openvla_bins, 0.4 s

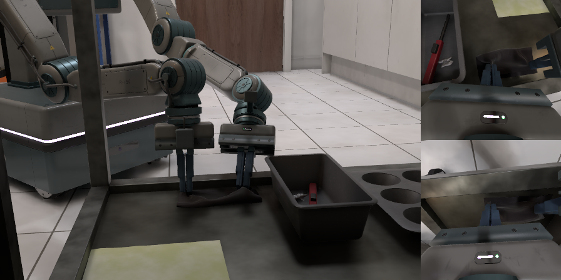R -47 88 900, 3 99 12, 100 -3 7, 2. L 64 82 902, -13 87 -48, -98 -4 19, 2. Camera 354, -3 -96 -27

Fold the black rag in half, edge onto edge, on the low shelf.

133 127 134 128 128 128 64 132 126 135 124 123 120 65
